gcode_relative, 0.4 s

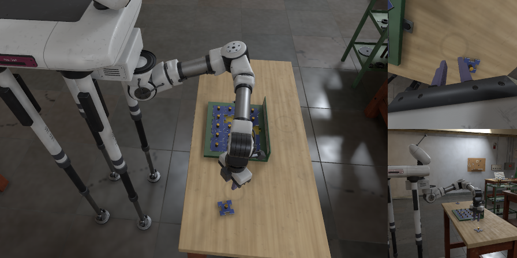R 595 -309 67, 0 0 -100, 61 -79 -1, 26. Base. Camera 510 -759 916, -6 62 -78, 100 9 0

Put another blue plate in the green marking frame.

G91 G1 X-10.6 Y-57.2 Z-16.3 A0.1 B-0.4 C-3.1 S25.8
